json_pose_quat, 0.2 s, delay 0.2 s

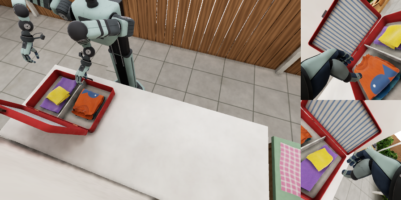R 408 -289 321, 0 1 -100, 100 0 0, 24, tips 13 21 104, 18 58 106, 3 58 105, -11 58 102. L 383 13 221, 21 -2 -98, -97 10 -21, 44, tips 13 -11 104, 18 -68 105, 3 -68 105, -10 -68 102. Base. Camera 782 679 1082, -44 -19 -87, -39 92 0
{"right": {"position": [0.408, -0.289, 0.321], "rotation": [0.003, -0.706, -0.708, -0.005], "gripper": 0.024, "thumb": [0.013, 0.021, 0.104], "index": [0.018, 0.058, 0.106], "middle": [0.003, 0.058, 0.105], "ring": [-0.011, 0.058, 0.102]}, "left": {"position": [0.383, 0.013, 0.221], "rotation": [0.068, -0.668, 0.737, -0.079], "gripper": 0.044, "thumb": [0.013, -0.011, 0.104], "index": [0.018, -0.068, 0.105], "middle": [0.003, -0.068, 0.105], "ring": [-0.010, -0.068, 0.102]}, "base": [0.000, 0.000, 0.000]}

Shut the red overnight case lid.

{"right": {"middle": [0.004, 0.058, 0.105], "ring": [-0.010, 0.059, 0.102]}, "left": {"index": [0.018, -0.068, 0.106], "middle": [0.003, -0.067, 0.105]}, "base": [-0.007, 0.006, 0.213]}
